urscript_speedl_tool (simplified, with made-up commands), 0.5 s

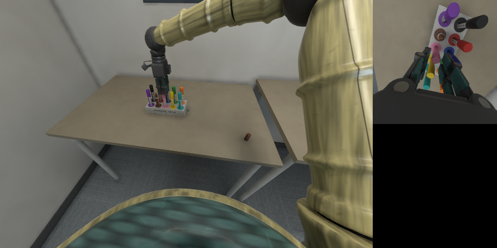R -124 359 602, 1 100 -1, 15 1 99, 30. Base. Camera 517, 0 72 69, 100 0 0

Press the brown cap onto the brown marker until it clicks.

speedl(in_tool([-0.222, -0.073, -0.063, 0.00, 0.00, 0.00]), a=5)
rq_move(163)
set_base([0.000, 0.000, 0.000])
